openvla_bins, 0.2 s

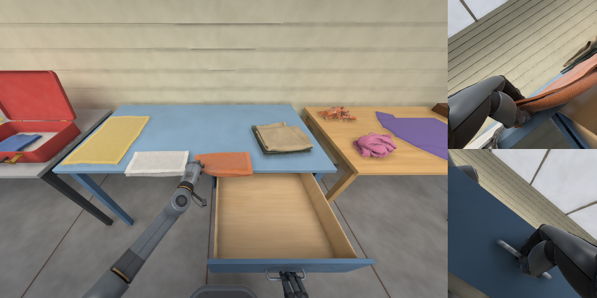R 221 471 549, -3 -25 97, -1 -97 -25, 0, tips 16 39 122, 24 50 124, 6 47 122, -13 51 120. L -112 97 738, 15 -4 99, -11 99 5, 6, tips 16 -33 125, 24 -55 126, 6 -56 127, -13 -49 122. Base. Head 0 43. Camera 1417, 0 -73 -68

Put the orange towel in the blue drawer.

128 128 129 128 128 128 0 126 112 135 129 136 131 128 133 130 128 130 129 128 128 128 128 128 128 0 128 128 128 128 128 128 128 128 128 128 128 128 128 128 128 128 128
